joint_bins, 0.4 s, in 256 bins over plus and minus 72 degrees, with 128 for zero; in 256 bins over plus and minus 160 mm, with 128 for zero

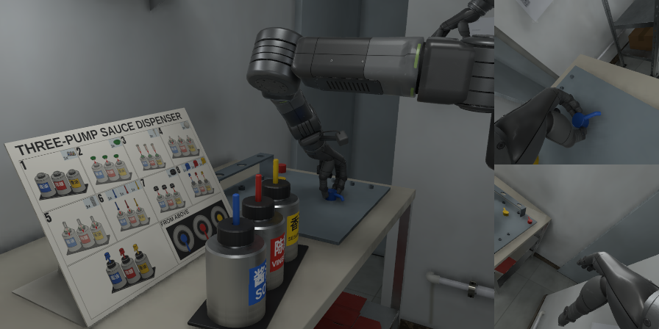R joints -55 144 54 48 138 -65 -31, 630 -317 369, 0 0 -100, 83 56 0, 96, tips 15 -12 123, 21 106 124, 4 106 125, -13 107 122, -28 104 102. L joints 95 45 -123 91 125 -29 -49, 487 174 30, 0 0 -100, -35 94 0, 27, tips 15 -25 124, 23 -66 125, 6 -67 125, -10 -40 66, -22 -39 60. Torso joints 329. Base. Camera -482 796 421, 89 -36 -27, -37 -93 0

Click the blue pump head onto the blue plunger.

128 128 128 128 128 128 128 255 128 128 128 128 128 128 128 128 128 128 128 128 128 128 128 128 128 128 128 128 128 128 26 128 123 127 128 130 127 128 130 127 128 128 127 128 128 127 128 128 128 128
